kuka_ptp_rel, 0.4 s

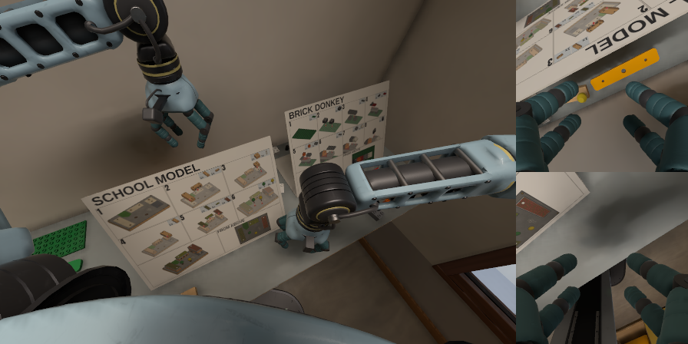R joints 100 31 -105 136 -91 77 14, 275 -59 134, 0 0 -100, 0 -100 0, 45, tips 18 -30 131, 19 31 131, -19 30 131, -19 -31 131. L joints 122 58 -100 115 -67 99 154, 401 221 305, 0 0 -100, -13 99 0, 42, tips 19 29 131, 19 -29 131, -19 -29 131, -19 30 131. Torso joints 657. Base. Camera 125 16 588, 59 10 -80, 17 -98 0

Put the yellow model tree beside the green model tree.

R: PTP_REL {A1 0.00, A2 -0.11, A3 0.02, A4 -0.04, A5 0.02, A6 0.02, A7 0.07}
R: GRIP(44.5)
L: PTP_REL {A1 -0.79, A2 -4.96, A3 0.23, A4 -1.97, A5 -1.49, A6 -2.46, A7 2.84}
L: GRIP(42.5)
